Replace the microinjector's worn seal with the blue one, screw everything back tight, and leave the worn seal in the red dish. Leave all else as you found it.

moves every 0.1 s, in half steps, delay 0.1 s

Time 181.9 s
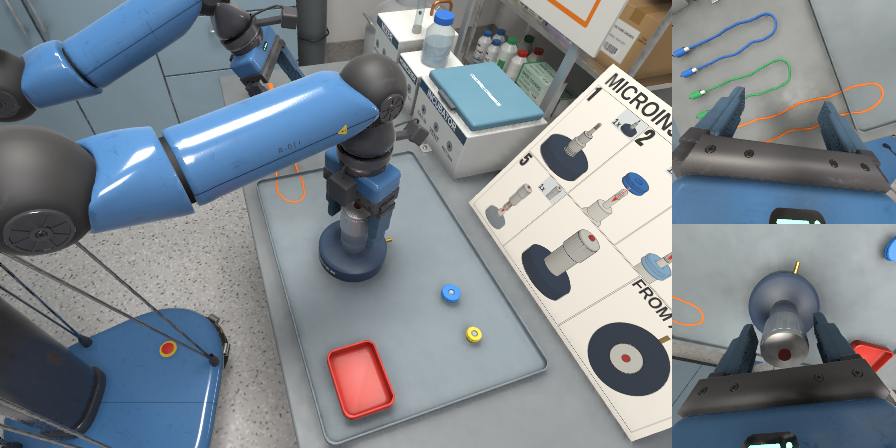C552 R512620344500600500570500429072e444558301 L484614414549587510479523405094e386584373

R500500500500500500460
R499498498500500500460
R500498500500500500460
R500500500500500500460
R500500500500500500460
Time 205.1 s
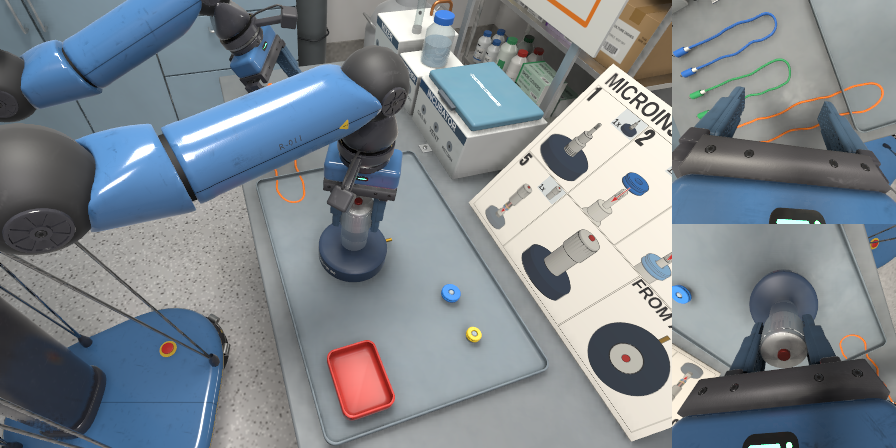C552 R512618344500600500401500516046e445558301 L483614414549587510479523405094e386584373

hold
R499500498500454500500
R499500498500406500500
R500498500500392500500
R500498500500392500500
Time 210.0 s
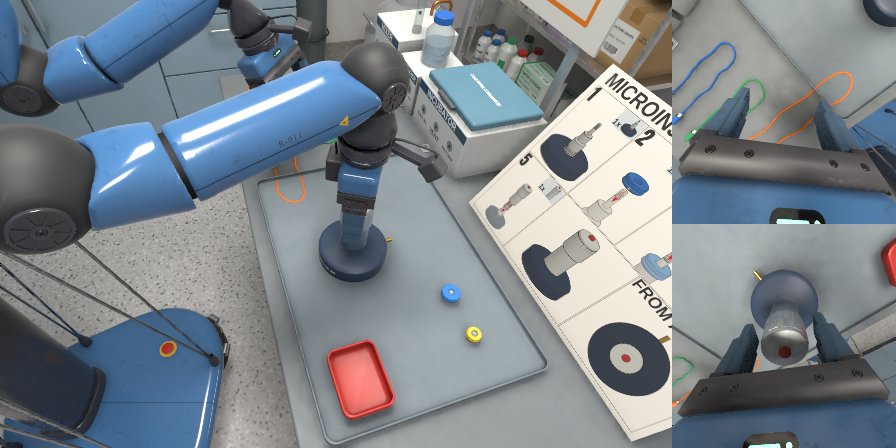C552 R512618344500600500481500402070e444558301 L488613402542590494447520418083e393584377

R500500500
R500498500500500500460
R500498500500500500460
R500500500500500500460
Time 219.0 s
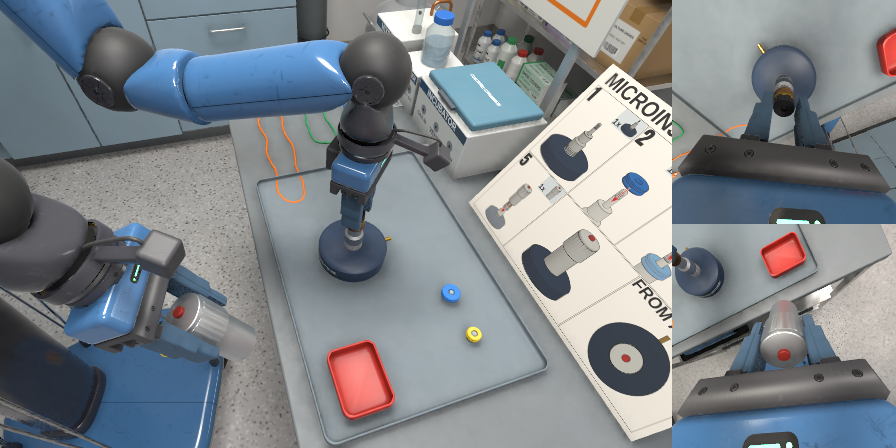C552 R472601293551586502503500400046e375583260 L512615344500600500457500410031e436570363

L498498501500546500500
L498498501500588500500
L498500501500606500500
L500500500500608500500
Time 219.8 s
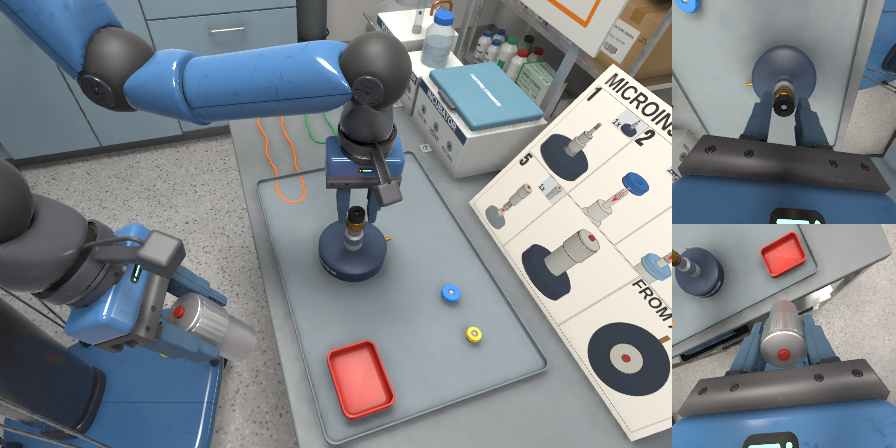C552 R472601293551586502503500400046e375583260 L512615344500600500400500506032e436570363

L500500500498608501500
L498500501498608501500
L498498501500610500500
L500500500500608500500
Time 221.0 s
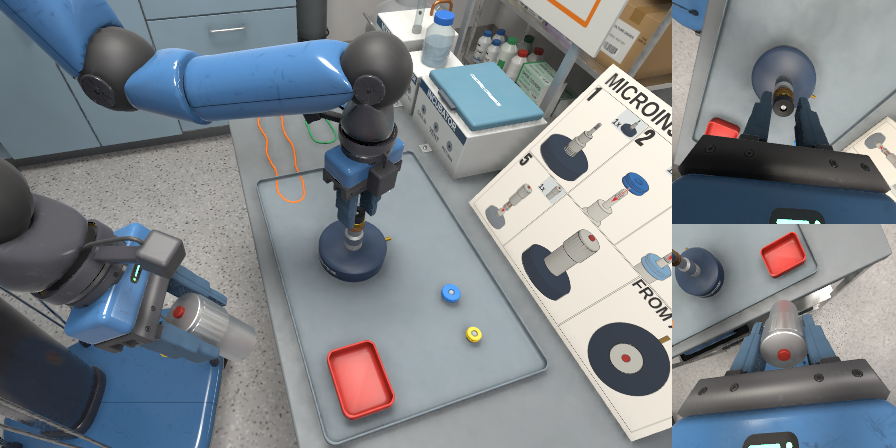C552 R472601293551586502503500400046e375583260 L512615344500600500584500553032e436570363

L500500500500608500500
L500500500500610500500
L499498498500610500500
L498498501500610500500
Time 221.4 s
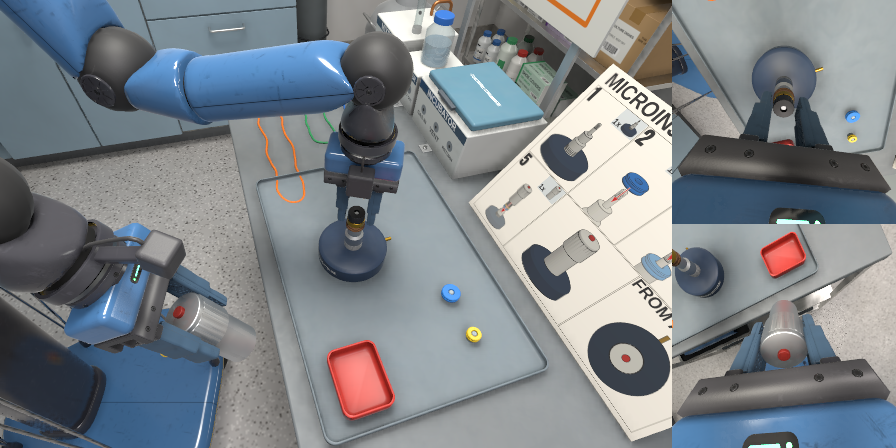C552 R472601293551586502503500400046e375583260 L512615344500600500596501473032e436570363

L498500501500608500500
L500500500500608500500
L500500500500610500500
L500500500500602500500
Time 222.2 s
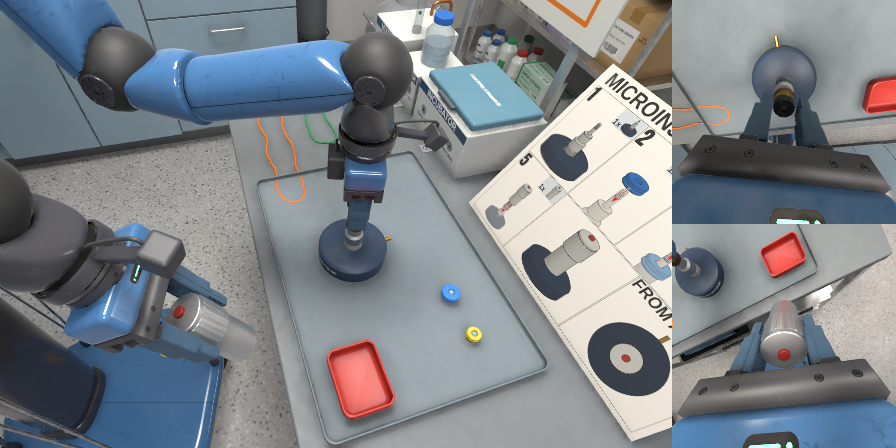C552 R472601293551586502503500400046e375583260 L512615344500600500497500400032e436570363

L498500501
hold
hold
hold
hold
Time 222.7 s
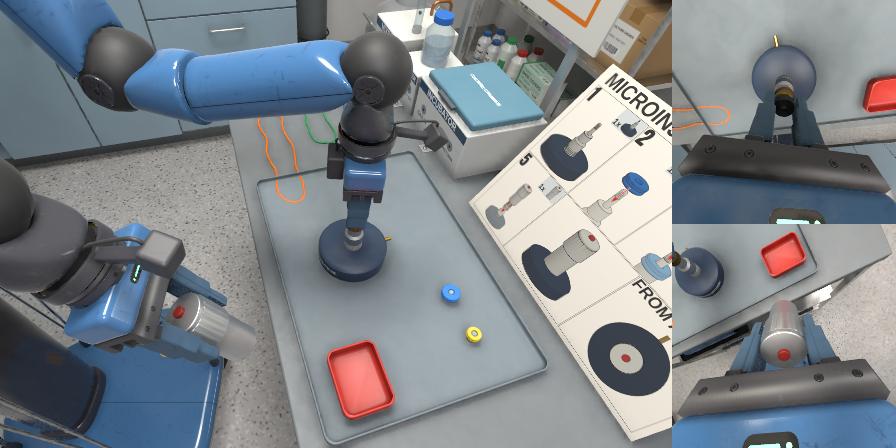C552 R472601293551586502503500400046e375583260 L512615344500600500497500400025e436570363

hold
hold
L500498500502452499500
L500498500502406499500
L500498500502392499500
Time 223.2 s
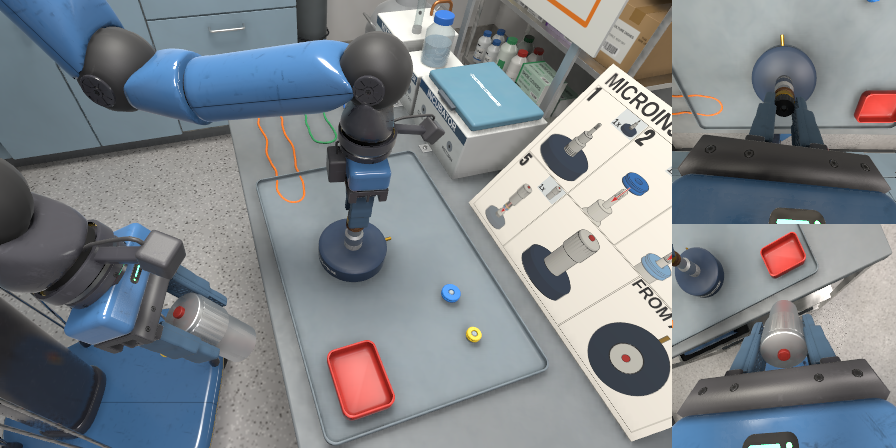C552 R472601293551586502503500400046e375583260 L512615344500600500522500402024e436570363

L500498500502392499500
L500498500502392499500
L500498500502390499500
L500498500500392500500
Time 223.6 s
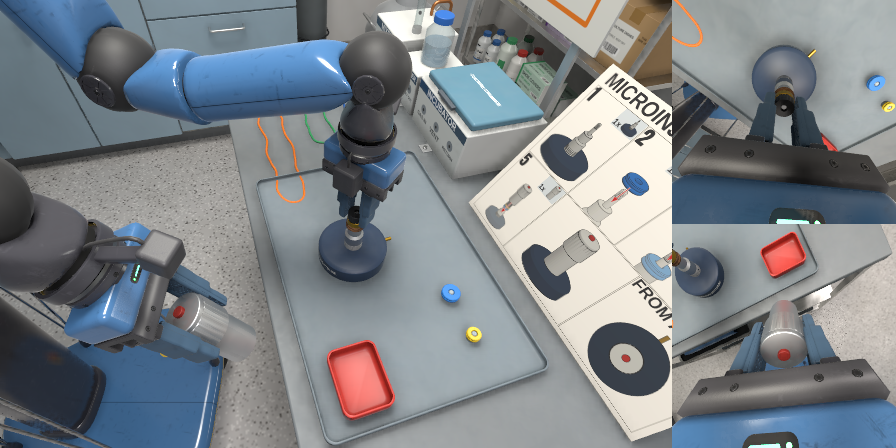C552 R472601293551586502503500400046e375583260 L512615344500600500587500450024e436570363

L500498500500392500500
L500498500500390500500
L500498500500390500500
L498498501500392500500
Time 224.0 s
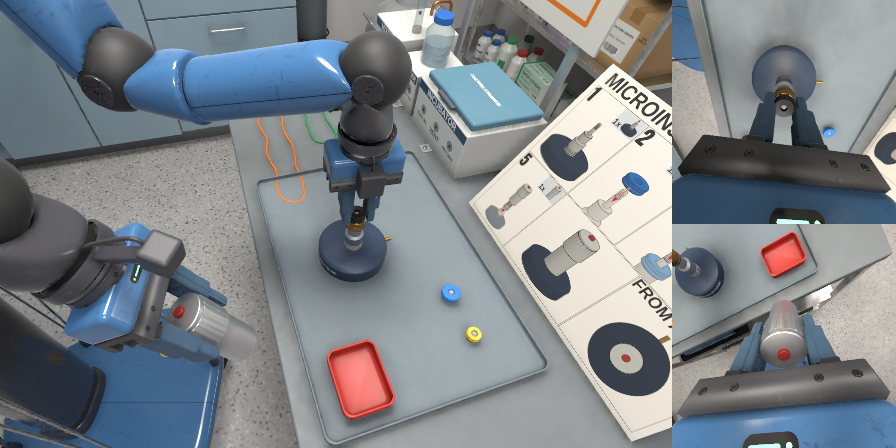C552 R472601293551586502503500400046e375583260 L512615344500600500598500521024e436570363

L498498501500392500500
L500498500500390500500
R498498501 L500498500500390500500
L500498500500392500500
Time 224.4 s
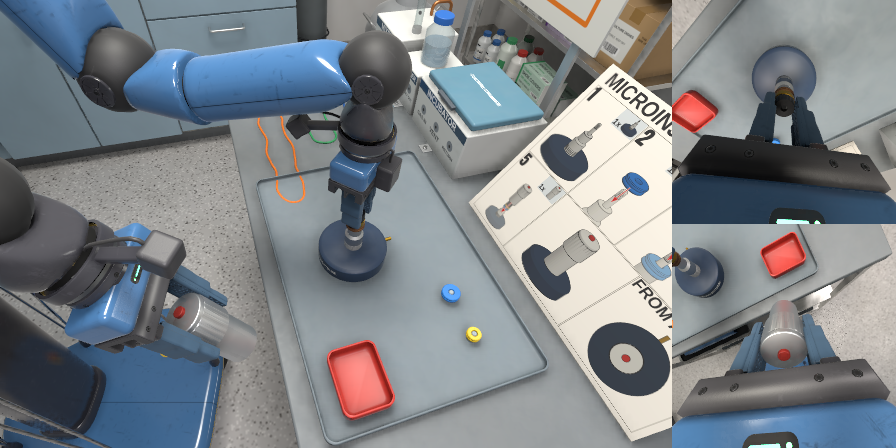C552 R472601293551586502503500400046e375583260 L512614344500600500540500592024e436570363

L500498500500392500500
L500498500500392500500
L500498500500390500500
L500498500500390500500
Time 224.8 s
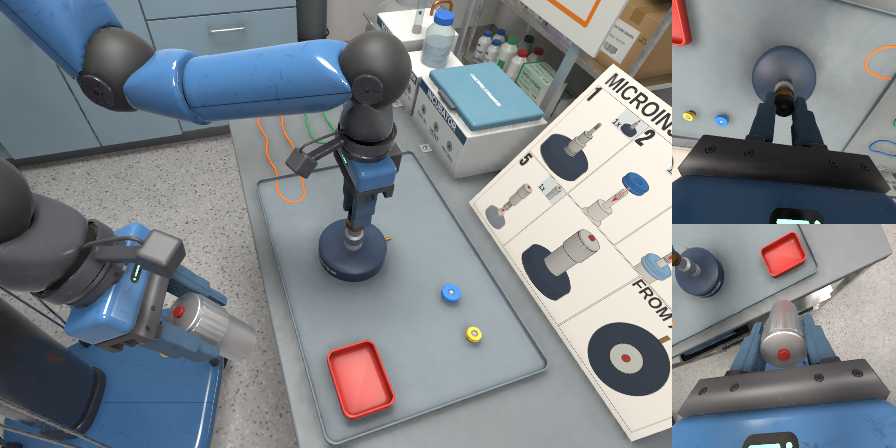C552 R472601293551586502503500400046e375583260 L512614344500600500469500595024e436570363

L500498500500392500500
L500498500500392500500
L500498500500392500500
L500498500500390500500
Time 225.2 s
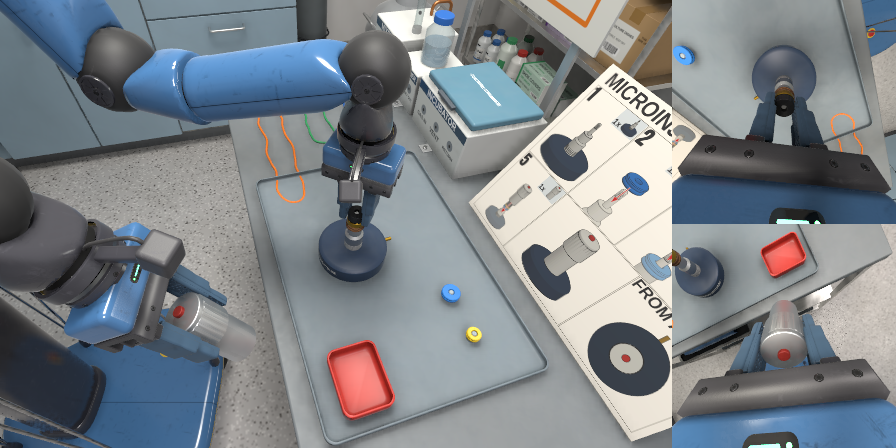C552 R472601293551586502503500400046e375583260 L512614344500600500405500531024e436570363

L500498500500390500500
L500498500500392500500
L500498500500390500500
L500498500500390500500
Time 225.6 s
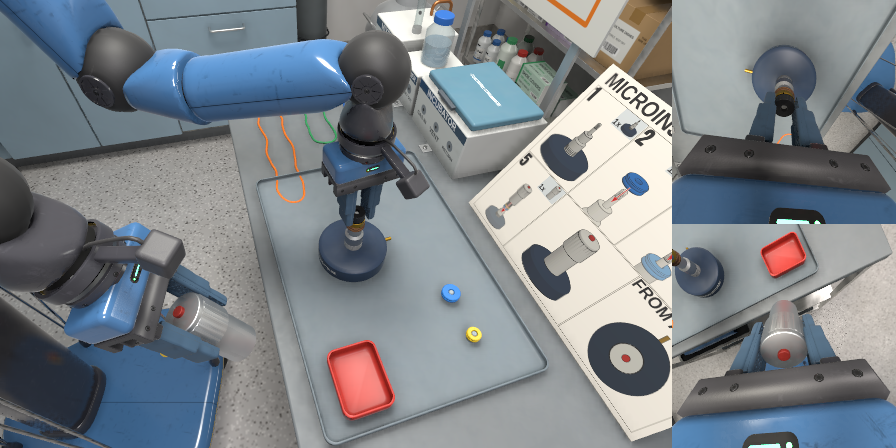C552 R472601293551586502503500400046e375583260 L512614344500600500414500450024e436570363

L500498500500398500510
L500498500500438500508
hold
L500498500500498500500
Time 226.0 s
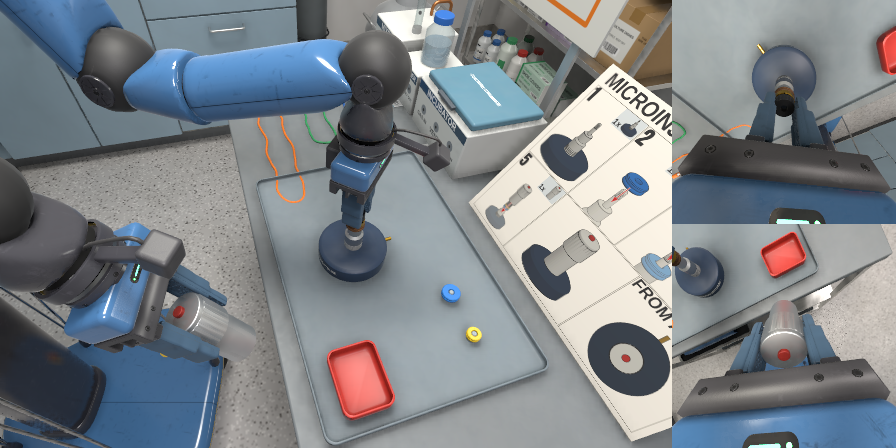C552 R472601293551586502503500400046e375583260 L512614344500600500456500410031e436570363

L498500501500508500500
L498500501500546500500
L498500501500588500500
L500500500500606500500
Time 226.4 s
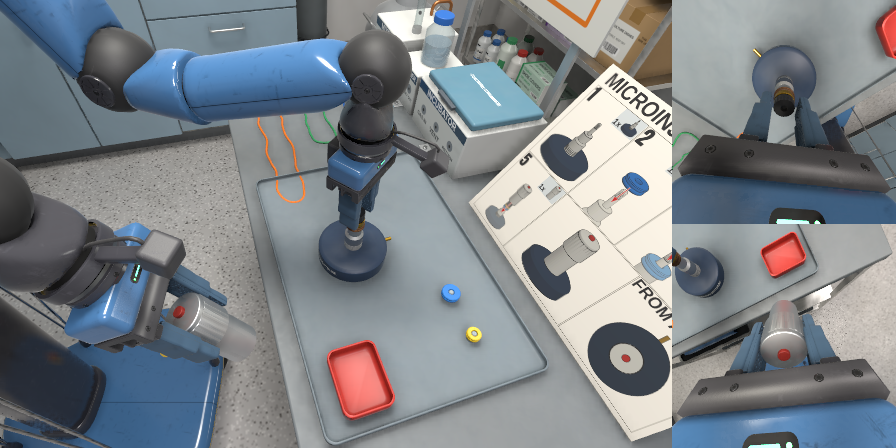C552 R472601293551586502503500400046e375583260 L512614344500600500443500418032e436570363

L500500500500608500500
L500500500500608500500
L498500501500608500500
L498500501500608500500
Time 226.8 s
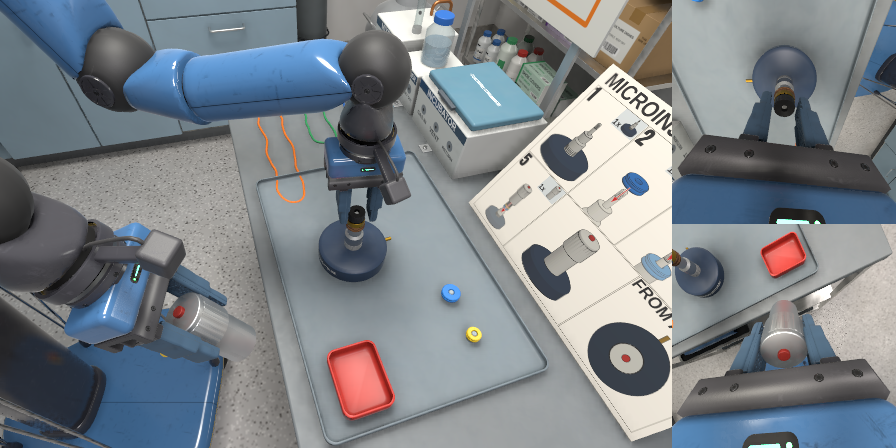C552 R472601293551586502503500400046e375583260 L512614344500600500400500496032e436570363

L500498500500610500500
L500498500500610500500
L500498500500608500500
L500500500500608500500
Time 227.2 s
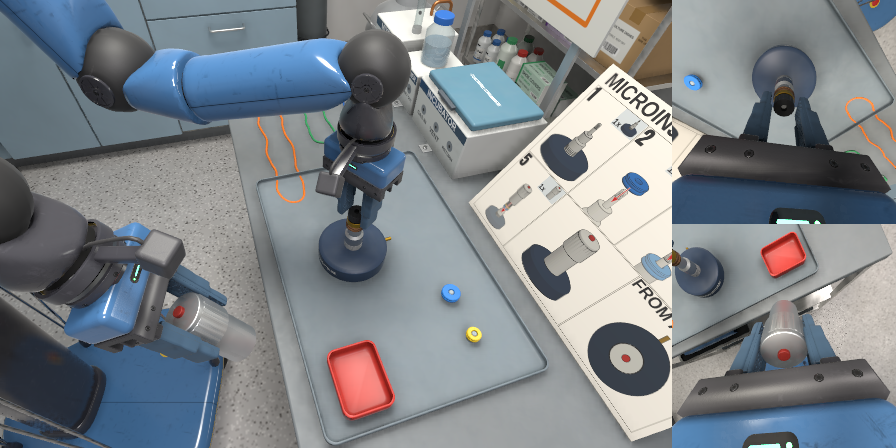C552 R472601293551586502503500400046e375583260 L512614344501600500423501564032e436570363

L500500500500608500500
L498500501501610502500
L498498501500610500500
L499498498500608500500
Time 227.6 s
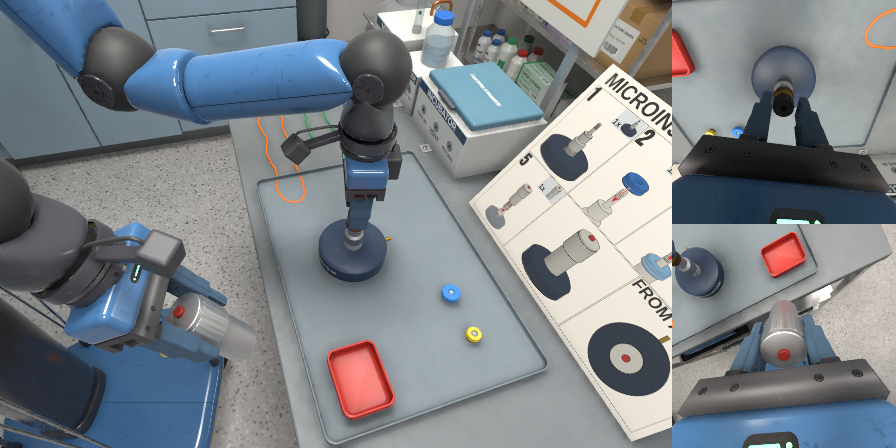C552 R472601293551586502503500400046e375583260 L512614344500600500507500600032e436570363

L500500500500608500500
L500500500500610500500
L498500501500610500500
L498498501500608500500
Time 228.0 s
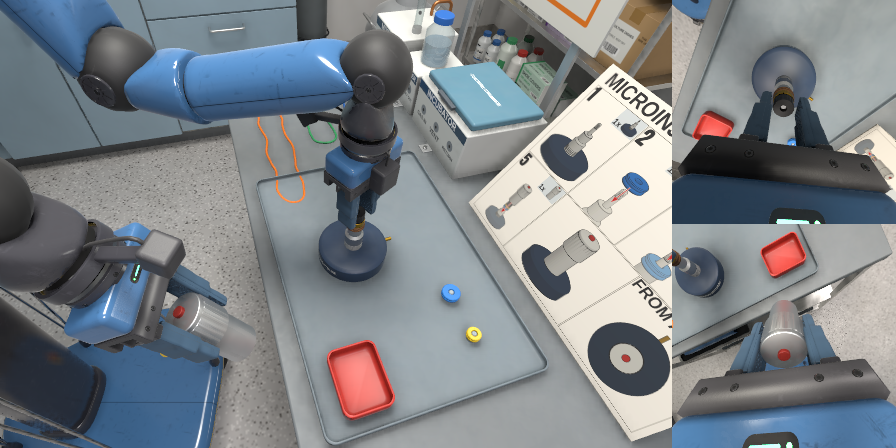C552 R472601293551586502503500400046e375583260 L512614344500600500578500562032e436570363

L500498500500608500500
L500500500500610500500
L500500500500610500500
L500500500500608500500
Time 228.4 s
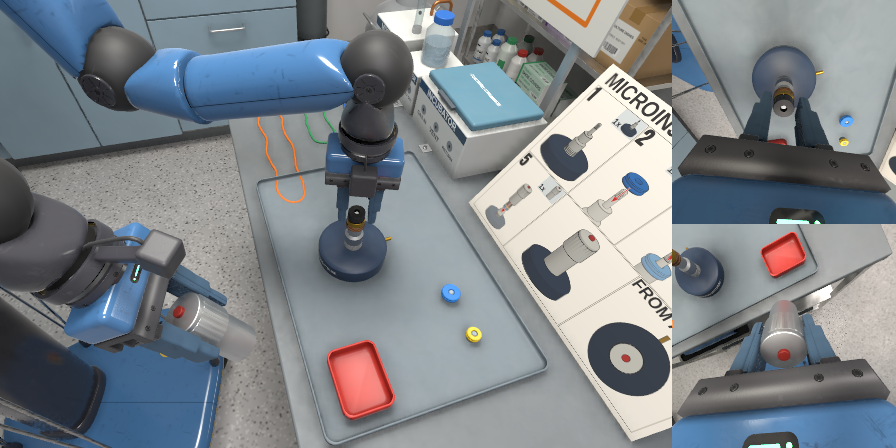C552 R472601293551586502503500400046e375583260 L512614344500600500600500494032e436570363

L500498500500608500500
L498498501500610500500
L498500501499608498500
L498500501499608498500
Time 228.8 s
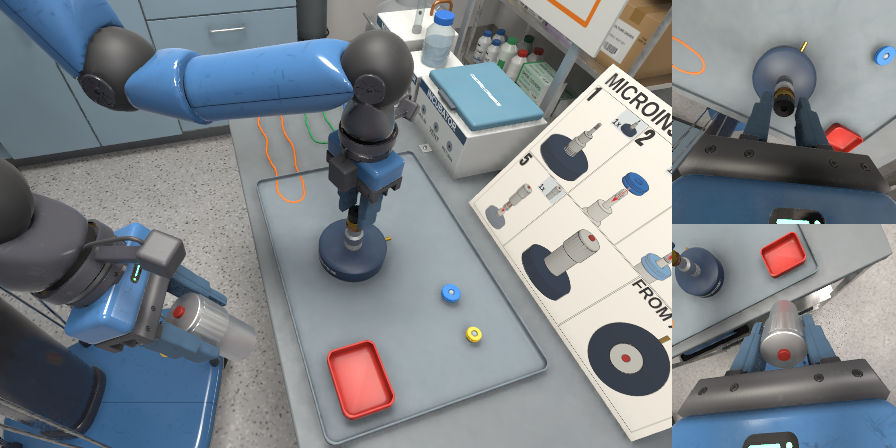C552 R472601293551586502503500400046e375583260 L512614344500600500553500415032e436570363

L500498500500602500500
L500498500500562500500
L500500500500520500500
hold
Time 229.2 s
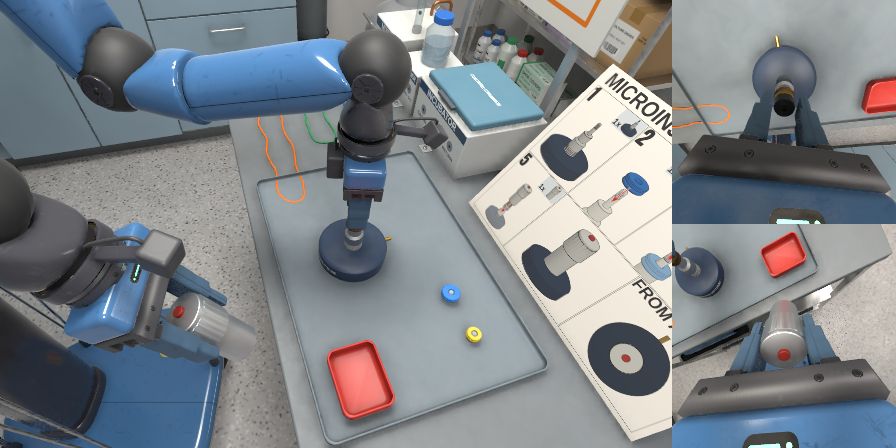C552 R472601293551586502503500400046e375583260 L512614344500600500497500400032e436570363

L500498500500500500468
hold
hold
hold
hold
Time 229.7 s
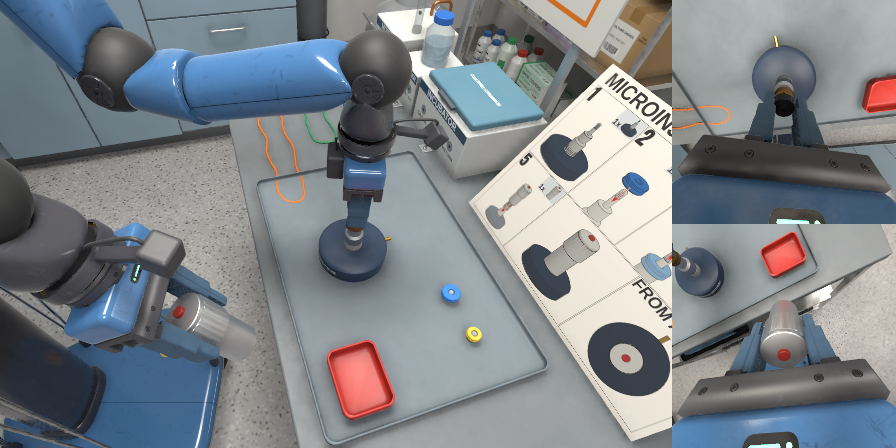C552 R472601293551586502503500400046e375583260 L512614344500600500497500400025e436570363

hold
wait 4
L499500503500454500500
L499498503500406500500
L499498503500392500500
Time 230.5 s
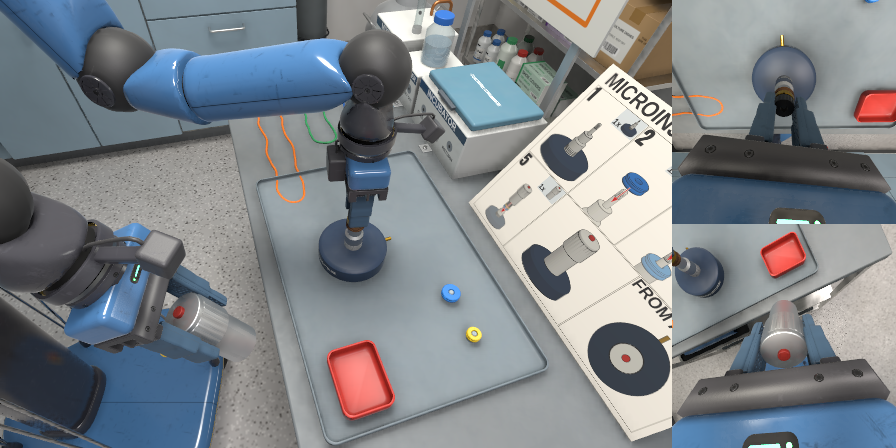C552 R472601293551586502503500400046e375583260 L512614344500600500511500401024e436570363

L498498501500392500500
L498498501500392500500
L498500501500390500500
L498500501500390500500
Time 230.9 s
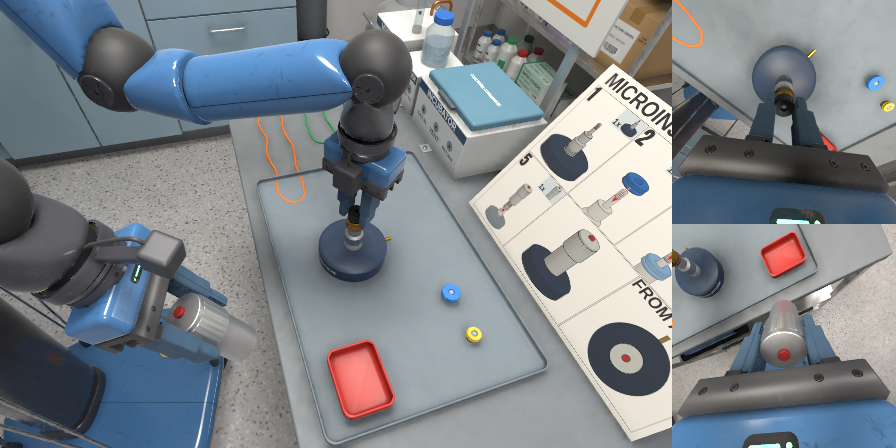C552 R472601293551586502503500400046e375583260 L512614344500600500587500450024e436570363

L498500501500390500500
L498498501500392500500
L499498503500392500500
L499498503500392500500
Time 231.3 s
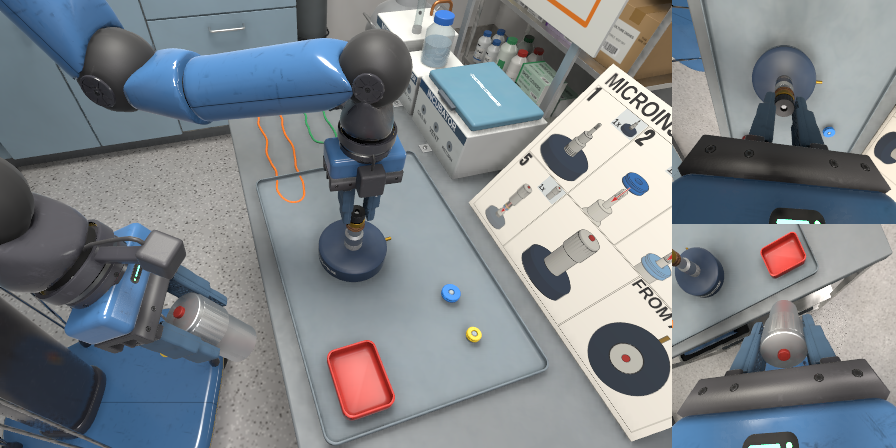C552 R472601293551586502503500400046e375583260 L512614344500600500595500531024e436570363

L498498501500390500500
L498498501500390500500
L498498501500392500500
L499498503500390500500
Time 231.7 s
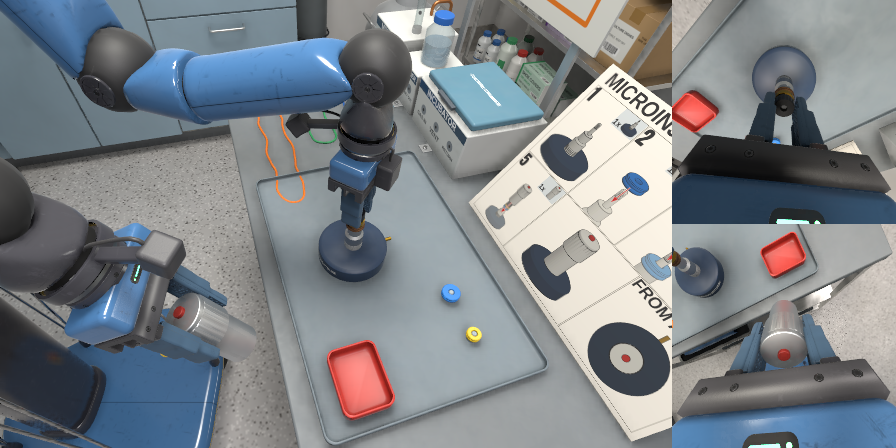C552 R472601293551586502503500400046e375583260 L512614344500600500540500591024e436570363

L499498503500390500500
L499498503500392500500
L499498503500392500500
L499498503500390500500
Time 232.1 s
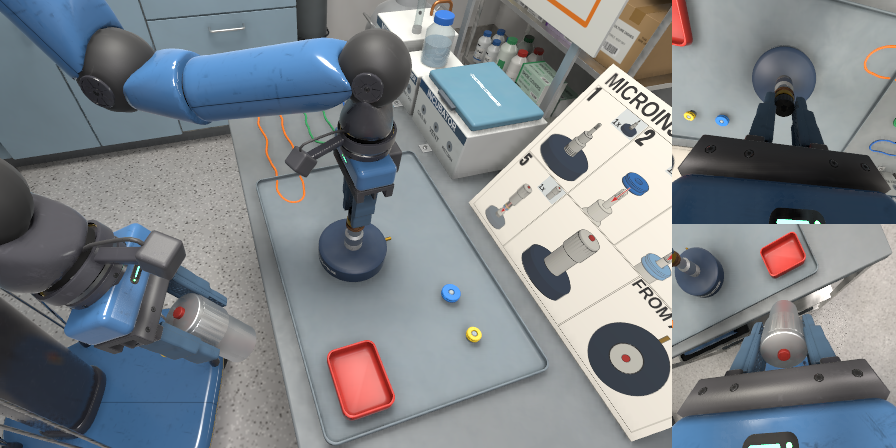C552 R472601293551586502503500400046e375583260 L512614344500600500469500595024e436570363

L499498503500390500500
L499498503500390500500
L499498503500390500500
L499498503500392500500
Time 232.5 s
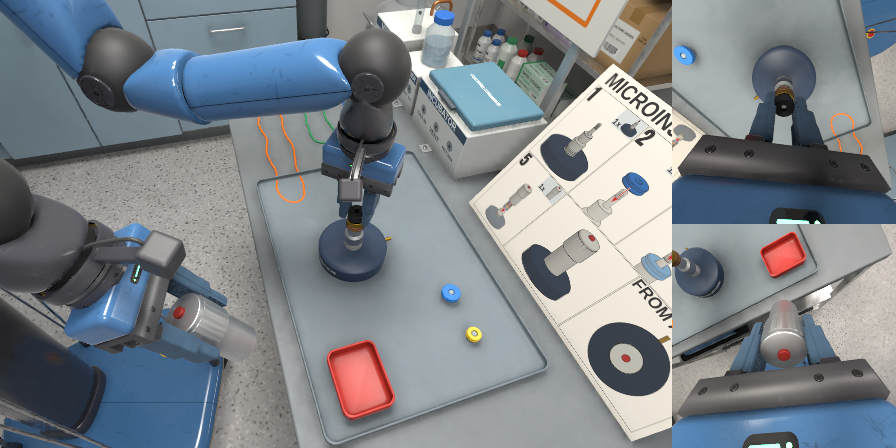C552 R472601293551586502503500400046e375583260 L512614344500600500405500530024e436570363

L499498503500392500500
L499498503500390500500
L499498503500390500500
L499498503500390500500
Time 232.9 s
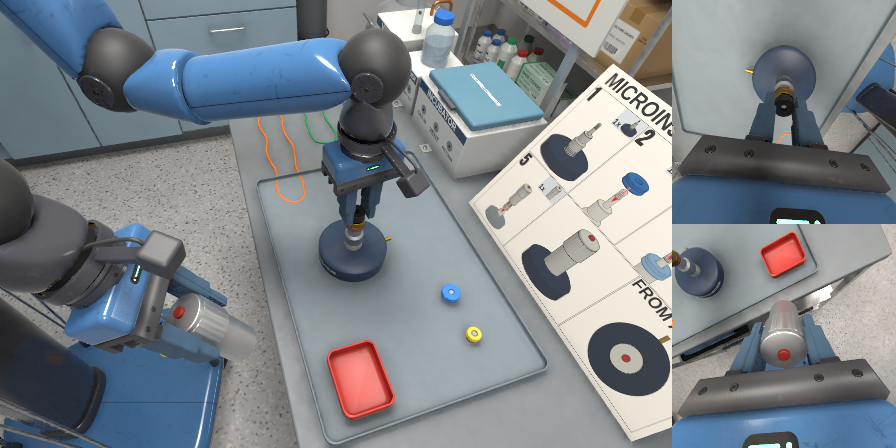C552 R472601293551586502503500400046e375583260 L512614344500600500409500459024e436570363

L499498503500400500510
L499498503500438500508
L499500503500478500500
hold
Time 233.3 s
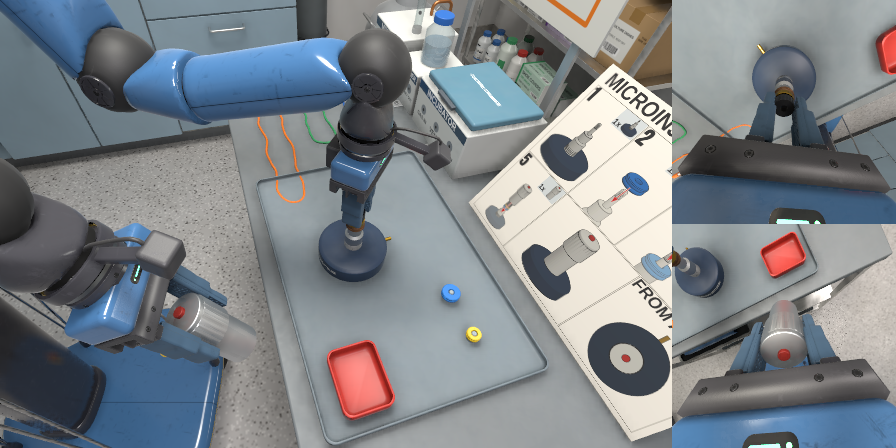C552 R472601293551586502503500400046e375583260 L512614344500600500455500411024e436570363

L498498501500508500500
L500498500500548500500
L499498498500588500500
L499500498500606500500
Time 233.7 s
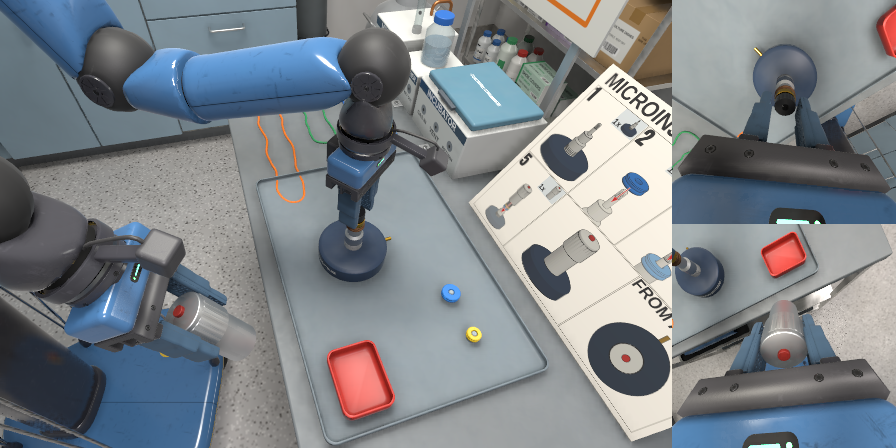C552 R472601293551586502503500400046e375583260 L512614344500600500436500423032e436570363

L500500500500610500500
L500498500500610500500
L500498500500608500500
L500500500500608500500
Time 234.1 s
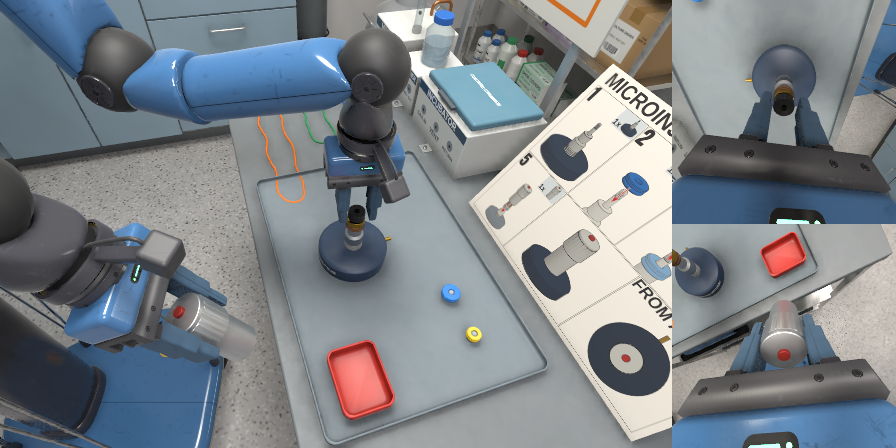C552 R472601293551586502503500400046e375583260 L512614344500600500400500496032e436570363

L500500500500608500500
L500498500500608500500
L498498501500610500500
L498500501500608500500
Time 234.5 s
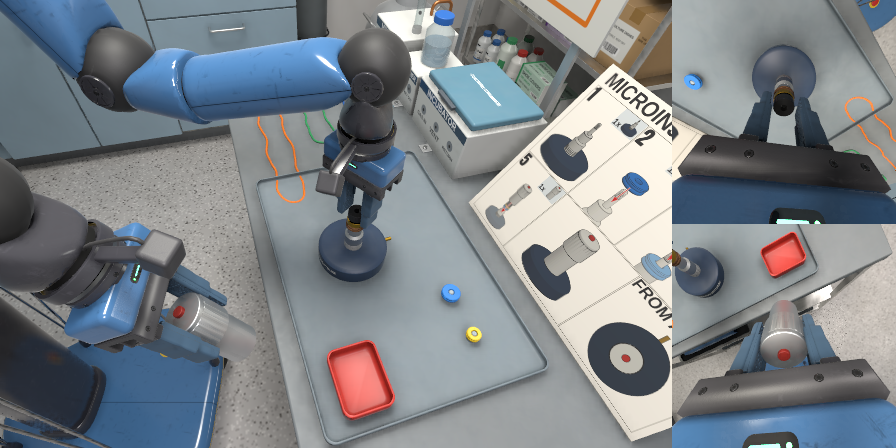C552 R472601293551586502503500400046e375583260 L512614344501600500430500572032e436570363

L500500500501608502500
L500500500501610502500
L500498500500610500500
L498500501500608500500
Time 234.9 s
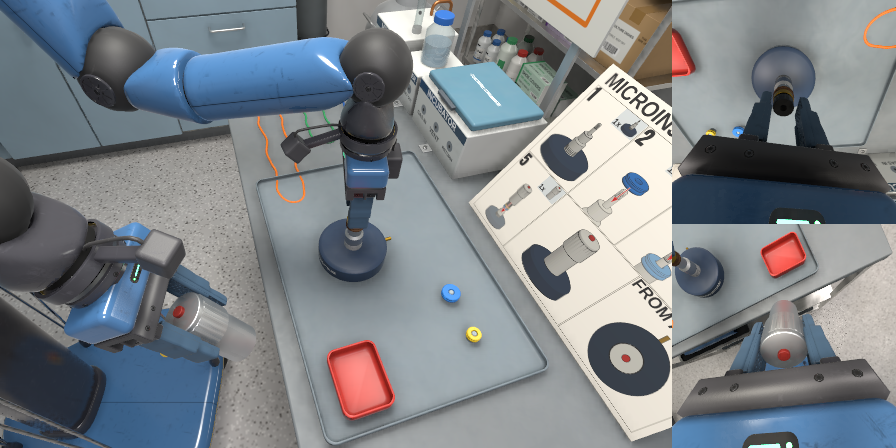C552 R472601293551586502503500400046e375583260 L512614344500600500507500600032e436570363

L498500501500608500500
L500500500500608500500
L500498500500608500500
L500498500500610500500
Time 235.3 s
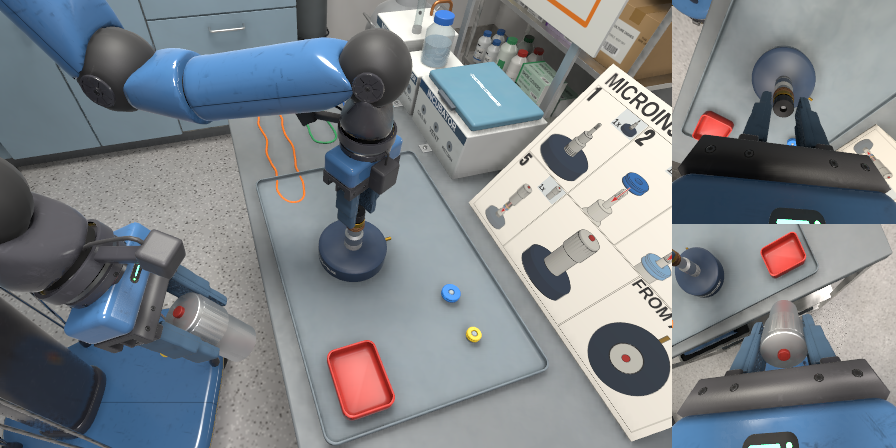C552 R472601293551586502503500400046e375583260 L512614344500600500578500562032e436570363

L500500500500610500500
L500500500500608500500
L500498500500608500500
L498498501500610500500
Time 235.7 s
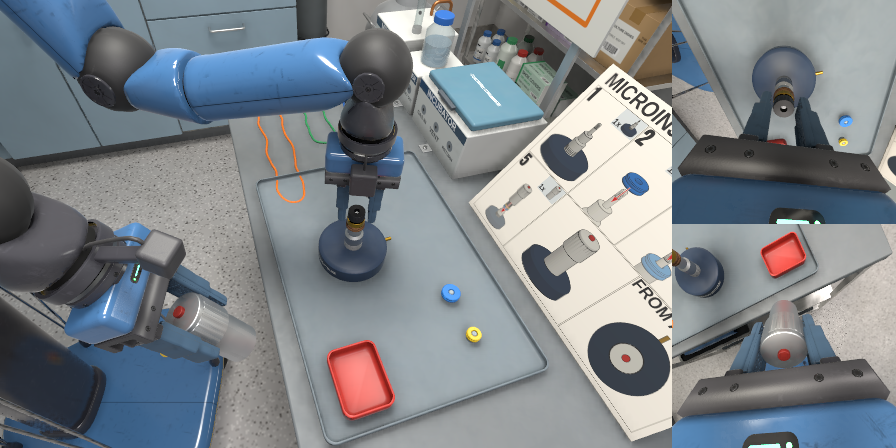C552 R472601293551586502503500400046e375583260 L512614344500600500599500484032e436570363

L498500501500610500500
L500500500500608500500
L500500500500608500500
L500498500500608500500
